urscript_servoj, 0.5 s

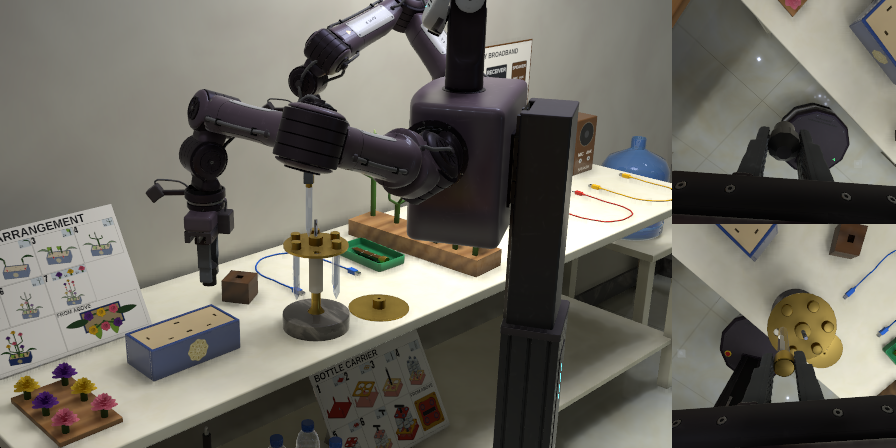R joints 136 29 -115 118 -72 34 155, 402 -97 377, 1 -1 -100, 34 -94 1, 21. L joints 144 64 -138 114 -84 20 142, 420 343 329, 0 0 -100, 19 -98 0, 31. Torso joints 761. Base. Camera -281 1675 967, 31 -89 -35, -94 -33 0
servoj([2.3792, 0.5141, -1.9989, 2.0560, -1.2523, 0.6007, 2.7126]) # right
rq_move(206) # right
servoj([2.5116, 1.1103, -2.4051, 1.9826, -1.4664, 0.3564, 2.4863]) # left
rq_move(184) # left
set_torso([0.761])
set_base([0.000, 0.000, 0.0000])

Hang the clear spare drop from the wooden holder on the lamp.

servoj([2.3550, 0.5281, -1.9614, 2.1310, -1.2390, 0.5755, 2.7923]) # right
rq_move(215) # right
servoj([2.5116, 1.1107, -2.4052, 1.9829, -1.4660, 0.3555, 2.4864]) # left
rq_move(207) # left
